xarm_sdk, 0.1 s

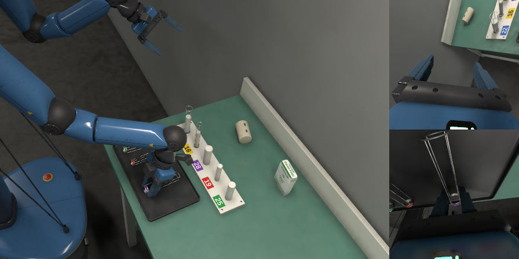R 489 -385 870, -33 -8 -94, 24 -97 0, 30. L 638 15 1125, 71 -25 -66, -71 -21 -68, 94. Camera 367 -1010 1924, 24 60 -76, 96 -28 8
right.set_servo_cartesian([489.3, -384.7, 870.5, -179.9, 19.9, 13.9])
right.set_gripper_position(271)
left.set_servo_cartesian([638.0, 14.7, 1124.8, -134.4, -19.2, -91.8])
left.set_gripper_position(850)

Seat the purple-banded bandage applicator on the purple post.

right.set_servo_cartesian([492.3, -384.0, 875.2, -179.9, 18.3, 13.9])
right.set_gripper_position(227)
left.set_servo_cartesian([638.1, 14.8, 1124.8, -134.4, -19.2, -91.8])
